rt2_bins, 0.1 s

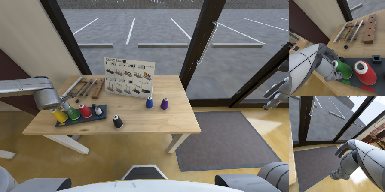R 364 -498 344, -1 0 -100, 64 -77 0, 60, tips 12 12 134, 26 89 136, 7 89 135, -11 43 71. L 493 482 111, 0 1 -100, -68 -73 0, 35, tips 14 -24 134, 26 -76 135, 7 -76 136, -11 -46 60. Base. Camera 132 -1 639, 67 -1 -74, -2 -100 0

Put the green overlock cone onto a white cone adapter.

0 128 128 128 128 128 128 106 128 128 128 128 128 128 128 128 128 128 128 128 128 128 128 128 128 128 204 128 128 128 128 128 128 128 128 128 128 128 128 128 128 128
